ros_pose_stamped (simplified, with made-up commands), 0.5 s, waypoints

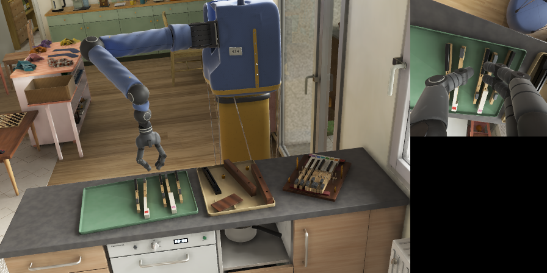R 631 -501 112, -1 4 -100, -29 95 4, 19, tips 0 -22 177, 15 20 178, -15 20 178. Base. Camera 2379 -224 1131, -89 -1 -45, 3 100 -8
pose: {position: {x: 0.6311, y: -0.5008, z: 0.1122}, orientation: {x: 0.149, y: -0.989, z: -0.021, w: 0.001}}
gripper: {position: 0.0187}
thumb: {thumb_x: 0.0000, thumb_y: -0.0217, thumb_z: 0.1767}
index: {index_x: 0.0152, index_y: 0.0196, index_z: 0.1777}
middle: {middle_x: -0.0152, middle_y: 0.0196, middle_z: 0.1777}
base: {forward: 0.0000, left: 0.0000, turn_left: 0.000}

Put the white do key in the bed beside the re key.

pose: {position: {x: 0.6197, y: -0.5525, z: 0.0742}, orientation: {x: 0.055, y: -0.998, z: -0.016, w: -0.003}}
gripper: {position: 0.0186}
thumb: {thumb_x: 0.0000, thumb_y: -0.0217, thumb_z: 0.1766}
index: {index_x: 0.0152, index_y: 0.0197, index_z: 0.1777}
middle: {middle_x: -0.0152, middle_y: 0.0197, middle_z: 0.1776}
base: {forward: -0.0002, left: 0.0005, turn_left: -0.001}
